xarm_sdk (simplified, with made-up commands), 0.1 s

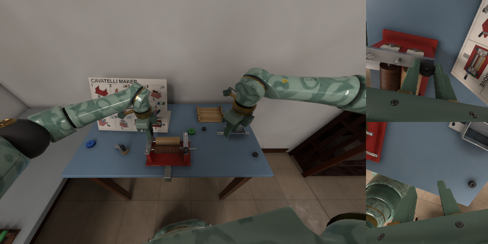R 405 -262 196, 0 2 -100, 42 -91 -1, 36. L 522 72 123, -1 0 -100, 98 -22 -1, 24. Base. Camera 144 -15 590, 66 -13 -74, -19 -98 0
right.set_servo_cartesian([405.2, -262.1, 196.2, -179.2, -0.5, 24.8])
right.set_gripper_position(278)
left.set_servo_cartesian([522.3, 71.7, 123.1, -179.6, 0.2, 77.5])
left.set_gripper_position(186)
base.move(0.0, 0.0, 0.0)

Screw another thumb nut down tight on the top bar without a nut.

right.set_servo_cartesian([405.3, -262.2, 196.1, -179.2, -0.4, 24.8])
left.set_servo_cartesian([522.8, 71.5, 124.6, -179.6, 0.2, 50.5])
left.set_gripper_position(0)
base.move(0.1, -0.1, 0.0)
